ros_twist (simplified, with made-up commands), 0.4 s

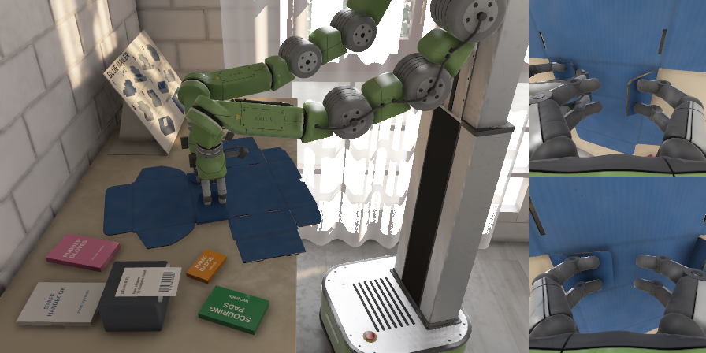R 627 -26 15, 0 28 -96, 0 96 28, 45, tips 18 -30 129, 18 31 130, -18 31 130, -18 -30 130. L 620 78 57, 0 -28 -96, 0 96 -28, 45, tips 18 31 131, 18 -30 130, -18 -30 130, -18 31 131. Base. Camera 698 1085 754, -17 -82 -55, -98 22 -2

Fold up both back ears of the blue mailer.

right_twist: {linear: {x: 0.001, y: -0.114, z: 0.109}, angular: {x: 0.00, y: 0.00, z: 0.00}}
right_gripper: {position: 0.046}
right_thumb: {thumb_x: 0.000, thumb_y: 0.001, thumb_z: 0.002}
right_index: {index_x: 0.000, index_y: 0.000, index_z: 0.000}
right_middle: {middle_x: 0.000, middle_y: 0.000, middle_z: 0.000}
right_ring: {ring_x: 0.000, ring_y: 0.000, ring_z: 0.003}
left_twist: {linear: {x: 0.000, y: 0.086, z: 0.036}, angular: {x: 0.00, y: 0.00, z: 0.00}}
left_gripper: {position: 0.047}
left_thumb: {thumb_x: 0.000, thumb_y: 0.000, thumb_z: 0.000}
left_index: {index_x: 0.000, index_y: -0.002, index_z: 0.001}
left_middle: {middle_x: 0.000, middle_y: -0.002, middle_z: 0.001}
left_ring: {ring_x: 0.000, ring_y: 0.000, ring_z: 0.000}
cmd_vel: {linear: {x: 0.000, y: 0.000}, angular: {z: 0.000}}
